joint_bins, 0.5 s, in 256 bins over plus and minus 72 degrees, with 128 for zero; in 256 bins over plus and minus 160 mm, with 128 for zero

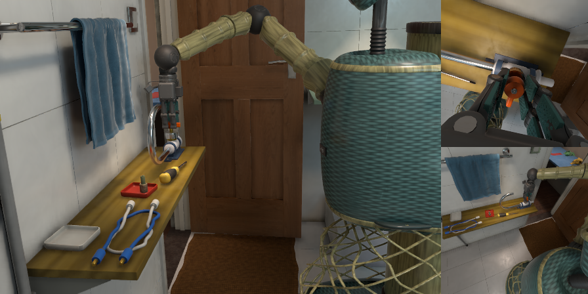R joints 143 48 40 111 -61 -74 -125, 674 -292 122, 1 0 -100, -19 -98 0, 29. Torso joints 406. Base. Camera 573 1246 457, -5 -96 -27, -100 6 -4

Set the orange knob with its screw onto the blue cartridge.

128 128 128 128 128 128 128 0 128 128 128 128
